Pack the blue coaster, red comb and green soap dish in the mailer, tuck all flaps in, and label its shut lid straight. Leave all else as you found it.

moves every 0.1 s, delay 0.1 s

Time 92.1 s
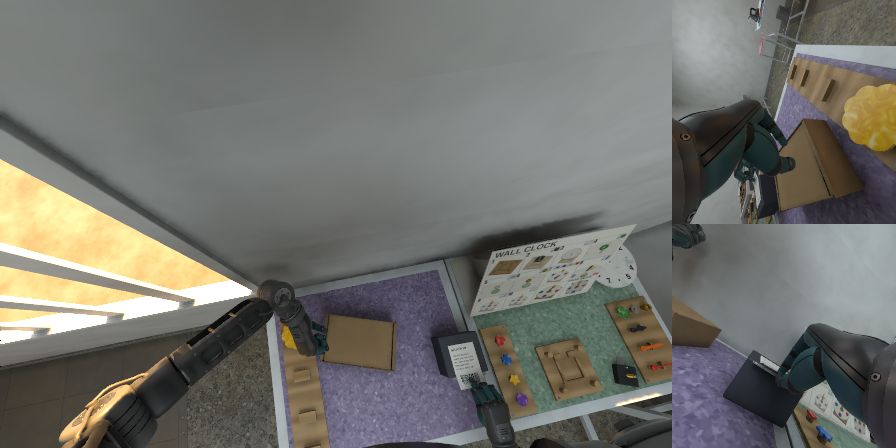C569 R595727219488566574489425565000t515541623i516554626m506544570r490540562e610629188 L491717248562579504495500600011t515472625i515435625m506457574r490460566e409638214 E489569

Rm500500497r500501497
R500499500
R500496500m500500497r500501498
R499490501
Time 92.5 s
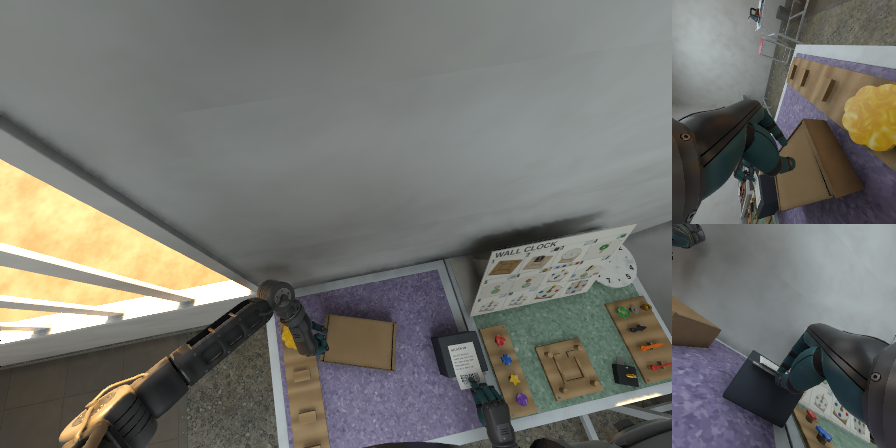C569 R595727219488566574489425565000t516540624i517553626m506544566r490541558e612628188 L491717248562579504495500600011t515472625i515435625m506457574r490460566e409638214 E489569

R499485501m500500497r500501498e519485503
R500479501t501511496i502485494m500501498
R499475502
R498472504
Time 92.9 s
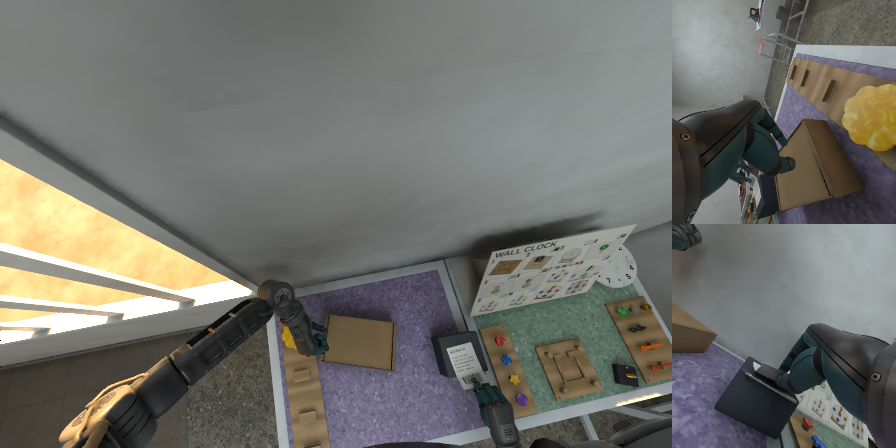C569 R595720220488567573489426566000t515540623i517550625m506544563r490543556e621620189 L491717248562579504495500600011t515472625i515435625m506457574r490460566e409638214 E489569

R496471506500498501500
R489475508501494504500
R481481510503490507500
R469490513504484510500
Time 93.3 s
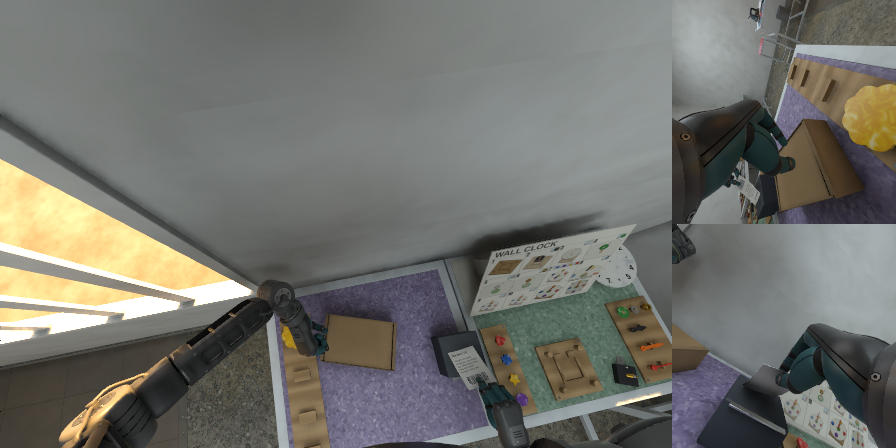C569 R589704225482566573488425565000t515540623i517550625m506545563r490543556e627608194 L490713250562579504495500600011t515472625i515435625m506457574r490460566e407634216 E489569

R459496515504480512500
R454500517504477512500
R453501517505475511500
R453501518505474509500
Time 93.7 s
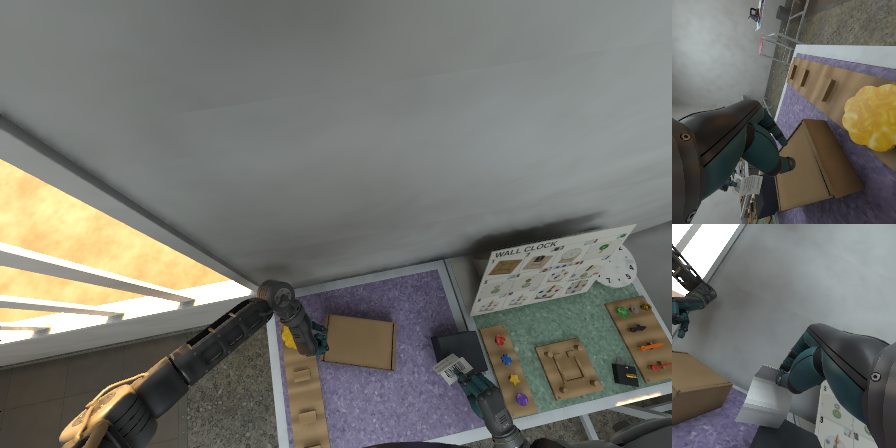C569 R573702230455558568483420557000t515540623i517550625m506545563r490543556e626611199 L489713250562579504495500600011t515472625i515435625m506457574r490460566e407634216 E489569

R452501518505474507500e494516529
R452501518505474505500t503512496i502487495r500501500
R451501519505474503500
R450501518506475501500
